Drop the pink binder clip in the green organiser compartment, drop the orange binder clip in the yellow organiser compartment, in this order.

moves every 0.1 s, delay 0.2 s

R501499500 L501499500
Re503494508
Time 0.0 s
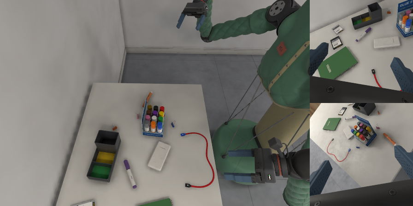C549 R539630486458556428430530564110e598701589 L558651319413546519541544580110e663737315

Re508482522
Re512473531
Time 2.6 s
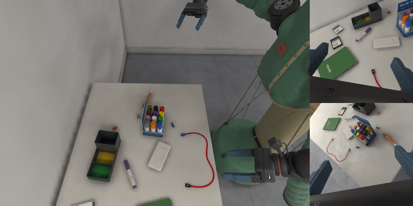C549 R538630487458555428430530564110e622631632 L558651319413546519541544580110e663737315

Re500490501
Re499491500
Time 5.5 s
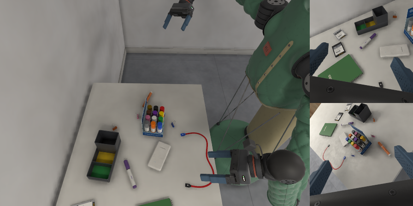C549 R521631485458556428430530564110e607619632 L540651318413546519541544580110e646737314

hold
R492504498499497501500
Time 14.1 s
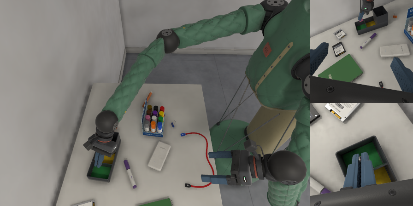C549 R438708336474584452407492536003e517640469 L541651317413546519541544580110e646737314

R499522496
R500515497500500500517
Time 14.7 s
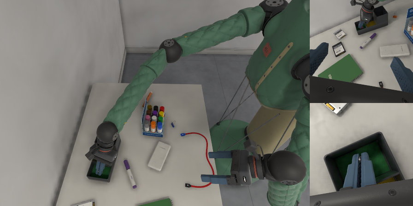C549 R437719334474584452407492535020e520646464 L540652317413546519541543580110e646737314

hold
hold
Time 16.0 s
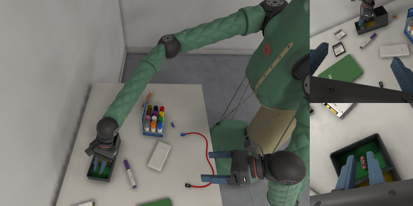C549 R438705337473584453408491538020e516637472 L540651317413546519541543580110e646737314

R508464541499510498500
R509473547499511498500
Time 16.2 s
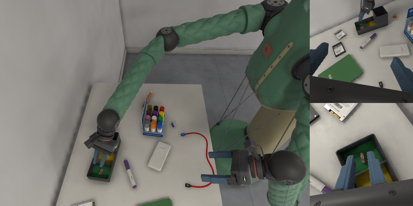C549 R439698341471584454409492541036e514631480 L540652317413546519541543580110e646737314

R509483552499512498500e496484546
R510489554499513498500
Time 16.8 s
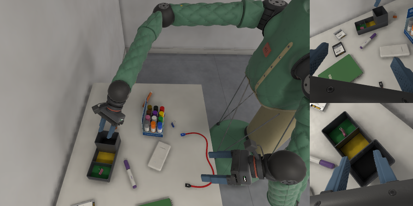C549 R444688372463584461423496564042e512620512 L541651317413546519541544580110e646737314

R506525545499511498500e505512530
R505531539499510499500e505515523 Le500499502
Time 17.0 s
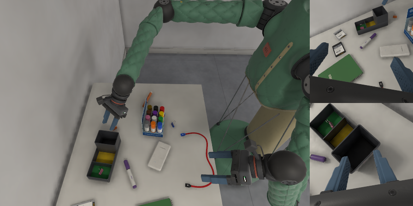C549 R446691383461585464430498571042e513621521 L541651317413546519541544580110e646737314

R503530525500507499500
R501527513500504499500
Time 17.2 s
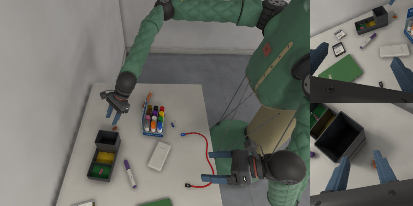C549 R447697392459585466435499576042e514623527 L540651317413546519541543580110e647736315

R499513504
hold
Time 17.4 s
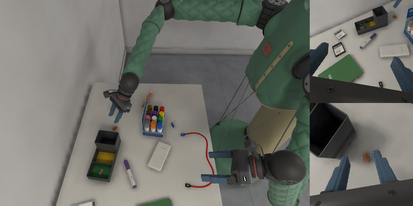C549 R447705397458585468439500579042e514627529 L540651317413546519541543580110e647737314

hold
R502498501
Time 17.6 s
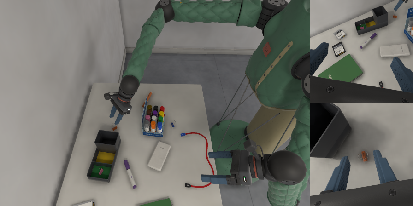C549 R446706397458585468439500580042e514628529 L540652317413546519541543580110e647737314

hold
hold
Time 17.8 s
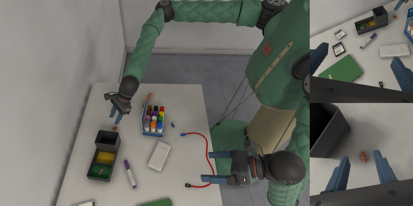C549 R447706397458585468439500580042e514628529 L540651317413546519541543580110e647737314

hold
R500499500
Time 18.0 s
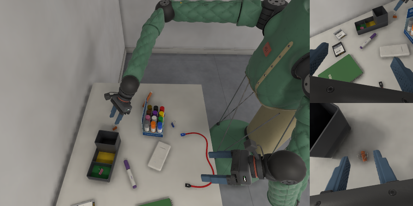C549 R447706397458585468439500579042e514628529 L540652317413546519541543580110e647737314

hold
R501499501
hold
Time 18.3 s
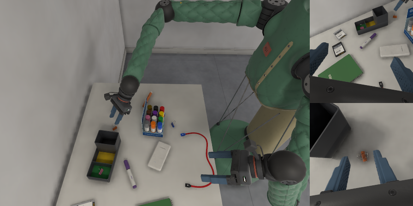C549 R446706397458585468439500579042e514628529 L540652317413546519541543580110e647737314

hold
R499508500500498500500
R497518498500496500500
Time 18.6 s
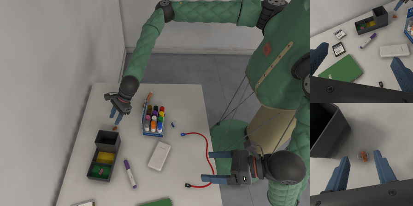C549 R447706397458585468439500579042e514628529 L540651317413546519541543580110e647737314

R496527497500495499500
R496527497500495500500e499519486
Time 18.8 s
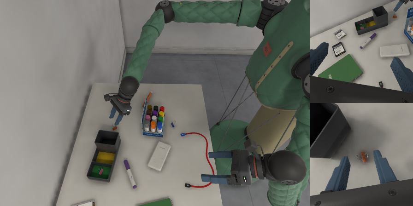C549 R446710396459585467437500578042e514630528 L541651317413546519541544580110e647737314

R497522498500497500500e499514487
R499515498
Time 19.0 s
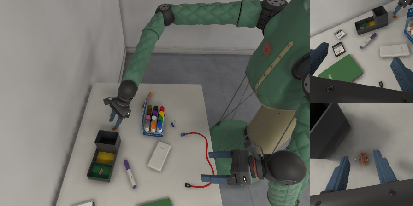C549 R445716396461586466434500575042e514634526 L540652317413546519541543580110e647737314

R500506499
hold
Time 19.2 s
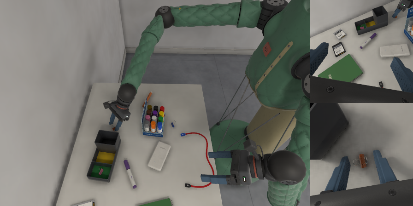C549 R444721395461586466433500575042e514635525 L540652317413546519541543580110e647737314

R501498501
R501498501500500500460
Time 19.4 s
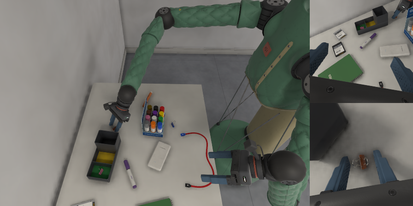C549 R444721395461586466433500575042e514636524 L540651317413546519541543580110e647737314

R501498501500500500460
R501498501500500500460
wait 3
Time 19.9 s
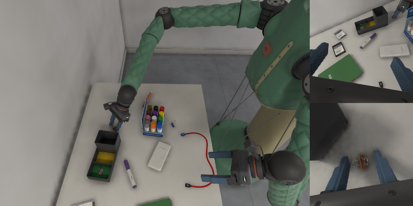C549 R444721395461586466433500575042e514636524 L540652317413546519541543580110e647737314

R501498501499500500462
hold
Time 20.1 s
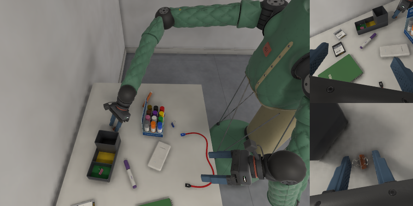C549 R444721395461586466433500575016e514636524 L540651317413546519541543580110e647737314

hold
hold
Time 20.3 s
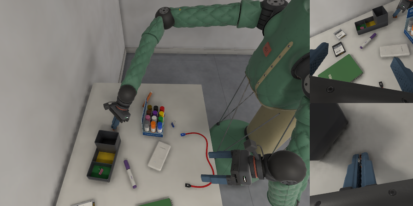C549 R444721395461585465434500575003e514636525 L540651317413546519541543580110e647737314

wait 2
R501488501
R502476501500501500500
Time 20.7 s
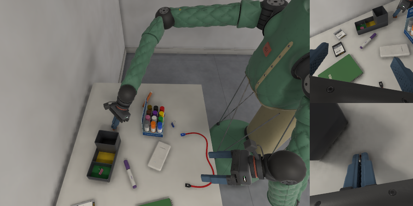C549 R444721395461585465434500575003e514636525 L540651317413546519541543580110e647737314

R503461500500503501500
R504453498501506501500e497477495
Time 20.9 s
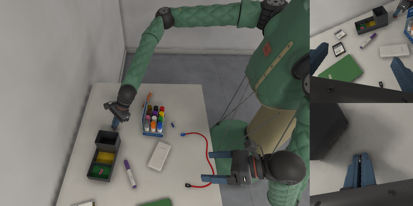C549 R444718395461585465434500575003e514634526 L540652317413546519541543580110e647737314

R504449495501509500500e496473489
R504447491501511500500e496474485
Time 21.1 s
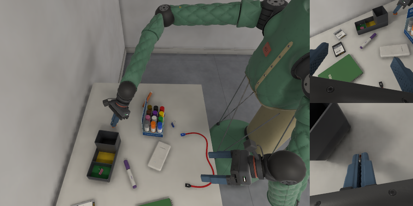C549 R445710395460585466436500577003e514629526 L540651317413546519541543580110e647737314

R504448485500513500500e496476479
R503451480500514501500e495476469
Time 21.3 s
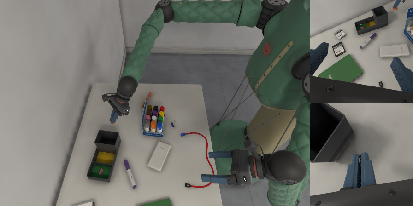C549 R445699393458585470441499581003e513622524 L541651317413546519541544580110e647737314

R503456473501515501500
R504462466501516501500
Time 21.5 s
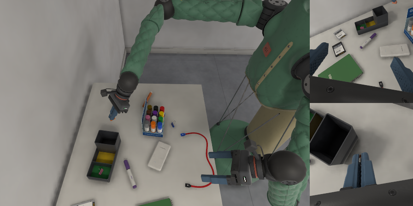C549 R446686388454585475452499588003e513616520 L540651317413546519541543580110e647736314

R504473458501517501500
R502485454500517501500
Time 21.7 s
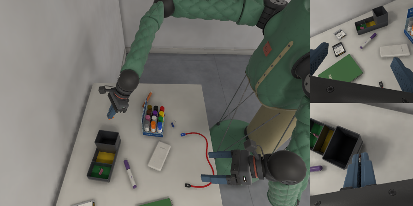C549 R447678381451585481462498593003e512612511 L540652317413546519541543580110e647736315

R502502453500516501500
R501516457501515501500
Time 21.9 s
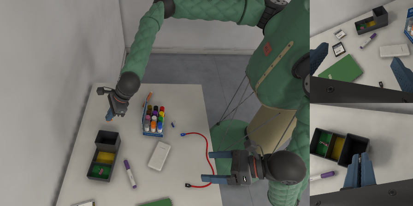C549 R447675374449585487471498596003e512610498 L540651317413546519541543580110e647736315

R501530464501515501500e508521438
R500539472500514501500e509527444 Le495503497
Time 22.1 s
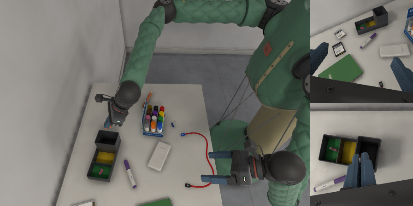C549 R447677364448585493482498598003e513613485 L540652317413546519541543580110e647736315

R498544482500512501500
R499545489500510501500
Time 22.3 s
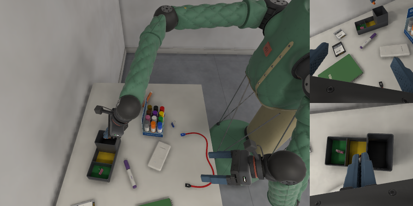C549 R447684357447585499493497600003e514617475 L540652317413546519541543580110e646737314

R500537496500507501500
R500527500500504501500
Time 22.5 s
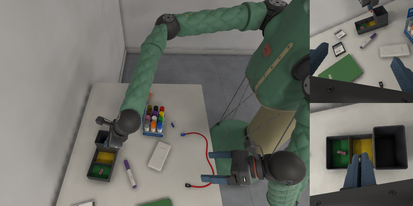C549 R446697352447585505504497600003e516623468 L540652317413546519541543580110e646737314

R501514501500502501500
R501504501
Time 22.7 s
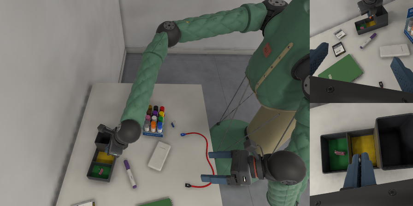C549 R446703352447584507507496600003e517627465 L540651317413546519541543580110e646737314

hold
hold
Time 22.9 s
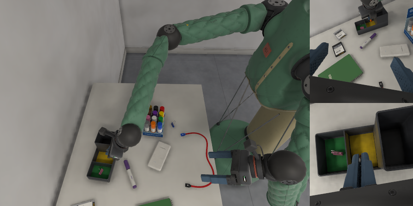C549 R446705352446584507508497600003e517628465 L540651317413546519541543580110e646737314

hold
hold
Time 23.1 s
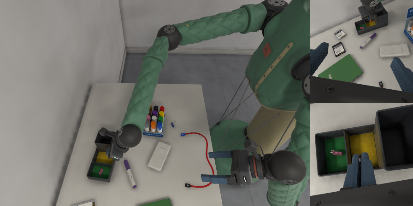C549 R446705352446584507508497600003e517628465 L540652317413546519541543580110e646737314

R500498502
hold
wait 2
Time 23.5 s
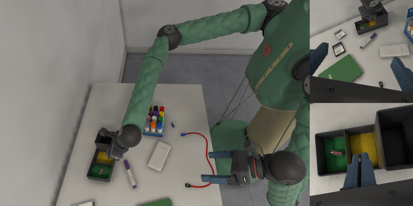C549 R446705352446584507508496600003e517628465 L540652317413546519541543580110e646737314

R499507501
R498517501499500500500
R496525501
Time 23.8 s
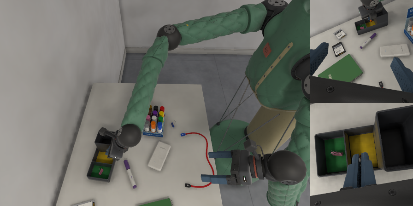C549 R446706352446584507508497600003e517628465 L541651317413546519541543580110e646737314

R495526502
R496522501
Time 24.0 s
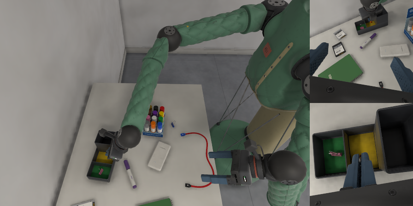C549 R445711352447584506508497600003e518632464 L540652317413546519541543580110e646737314

R498514501499500500517
R500506501
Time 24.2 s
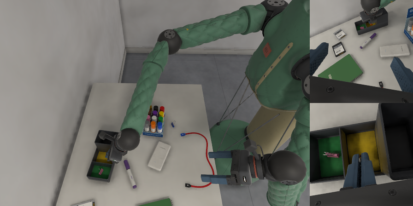C549 R444715352447584507508497600003e518635463 L540652317413546519541543580110e646737314

R501501501500500500500
R501498501
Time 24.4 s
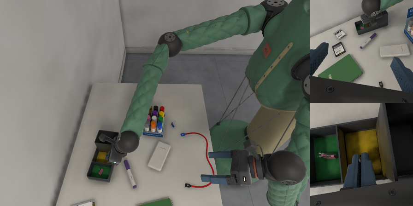C549 R443718352447584506508498600003e518637462 L540652317413546519541543580110e646737314

R501498501
hold
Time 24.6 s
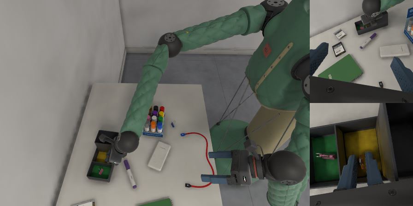C549 R443719352447584506508497600020e519637462 L540651317413546519541544580110e646737314

hold
hold
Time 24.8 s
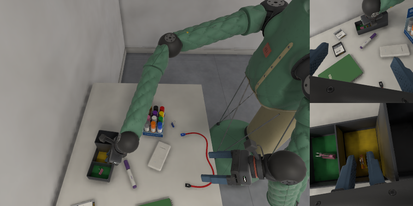C549 R443719352447584506508497600020e519637462 L540652317413546519541543580110e646737314

R503488501
R506476500
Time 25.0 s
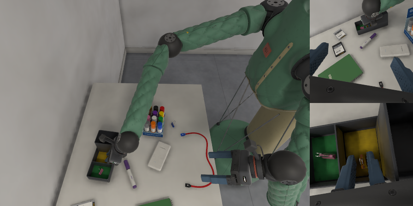C549 R443719352447584506508497600020e519637462 L540652317413546519541543580110e646737314

R509462500
R512455501500498501525
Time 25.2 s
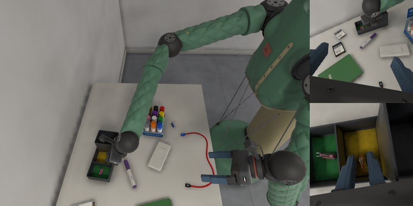C549 R444716352447584506508497600020e518634463 L540652317413546519541543580110e646737314

R513451503499493504500
R513453506499488507540e493471522
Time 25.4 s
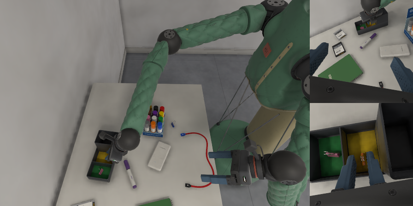C549 R446708352447584506507498600020e517629466 L540652317413546519541543580110e646737314

R515455510499486508540
R516458513499486508540
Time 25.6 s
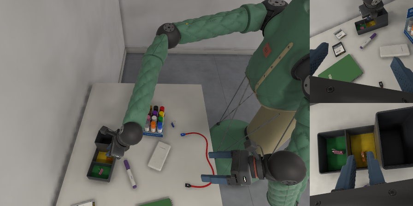C549 R448698353443582502501499600039e515622472 L540652317413546519541543580110e646737314

R515466513499490505540
R512476511500495502521
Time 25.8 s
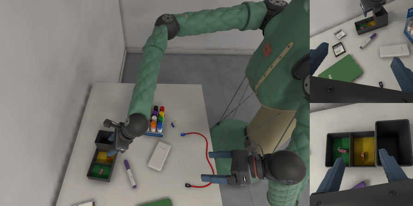C549 R452687355437578493488499599089e513615480 L540652317413546519541543580110e646737314

R507487507
R503495503
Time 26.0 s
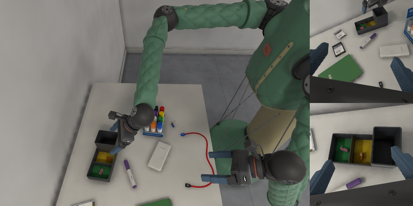C549 R455682358436576491484499599110e513611484 L541651317413546519541544580110e646737314

hold
hold
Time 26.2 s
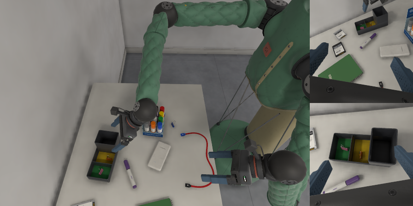C549 R455681358436576490484499599110e513611485 L541651317413546519541543580110e646737314

hold
hold
